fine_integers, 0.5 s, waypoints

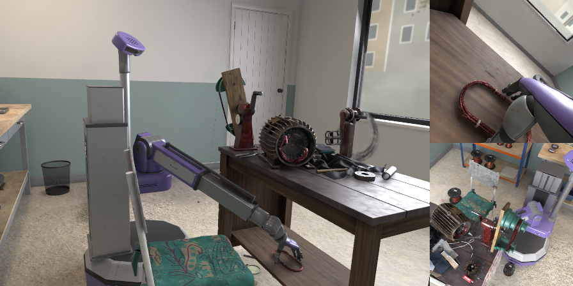R 579 -544 301, 0 0 -100, 100 1 0, 93, tips 15 -13 122, 21 104 119, 4 109 122, -12 106 120, -29 102 98. Camera -339 -1652 1130, 41 89 -19, 91 -42 3
57875,-54440,30071,22143,22278,4,9310,1536,-1333,12153,2129,10404,11882,412,10929,12207,-1234,10559,11956,-2863,10207,9810

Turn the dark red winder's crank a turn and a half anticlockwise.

45953,-53278,44690,21532,20626,3172,9310,1507,-1058,12161,2127,10391,11891,397,10574,12251,-1226,10552,11958,-2812,10153,9829
